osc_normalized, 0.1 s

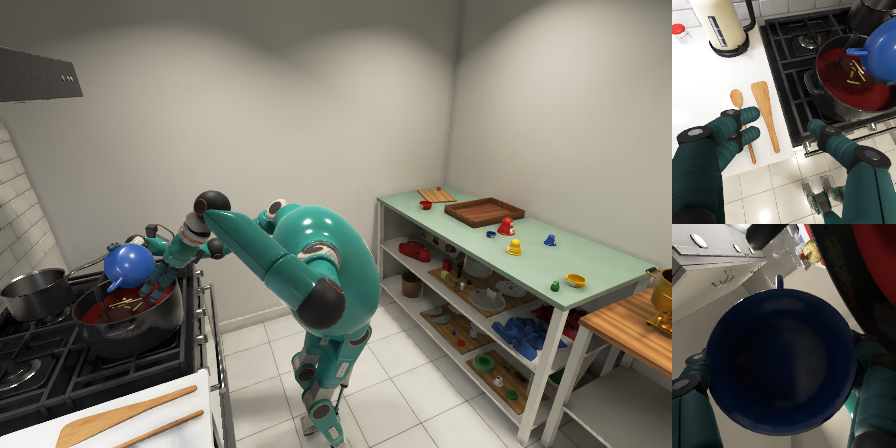R 568 -11 316, -15 98 14, -52 4 -85, 122, tips 0 -75 144, 12 66 147, -12 62 148. L 449 281 394, 64 -18 -74, -27 -96 0, 49, tips 0 34 146, 12 -33 147, -12 -33 146. Base. Camera 273 997 795, -31 -86 -40, -93 36 -4

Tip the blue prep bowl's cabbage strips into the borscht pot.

[0.000, 0.000, 0.000, 0.000, 0.000, 0.000, -0.71, 0.000, 0.000, 0.000, 0.000, 0.000, 0.000, 0.000, 0.000, 0.000, 0.000, 0.000, 0.000, 0.000, 0.000, 0.000, 0.21, 0.000, 0.000, 0.000, 0.000, 0.000, 0.000, 0.000, 0.000, 0.000, 0.000, 0.000, 0.000]
